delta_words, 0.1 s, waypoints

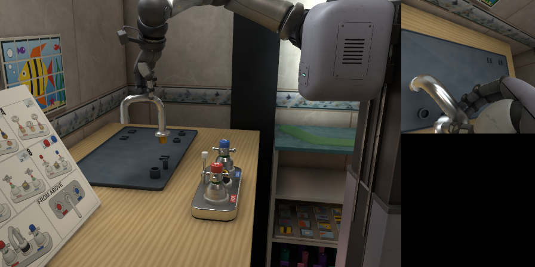R -124 176 886, 20 95 -22, -50 29 82, 14, tips 13 26 104, 21 52 105, 5 53 105, -8 36 47. Base. Camera 396, 0 29 96, 100 -1 0

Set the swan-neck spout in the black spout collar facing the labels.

R right 25 up 15 near 20 ccw 21 close 13t502519493i498491497m500491496r500499501 B500500500
